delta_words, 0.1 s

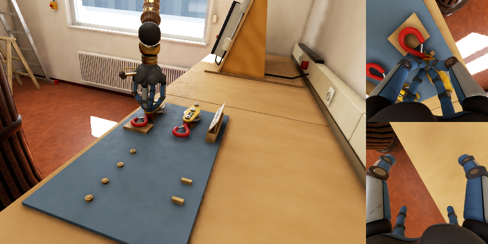R -423 163 -3, 1 100 -1, 2 -1 -100, 195, tips 0 -110 179, 109 0 179, 0 109 179, -109 0 179. L -110 385 848, 0 100 0, -99 0 15, 16, tips 0 19 178, 17 -1 179, -1 -17 179, -16 0 179. Base. Camera 1416, 4 47 88, 100 -8 0

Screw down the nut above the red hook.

R right 0i500500500m500500500 L left 1 up 1 near 2 tipaway 0 close 13t500500500i498501499m500502499r502499499 B500500500
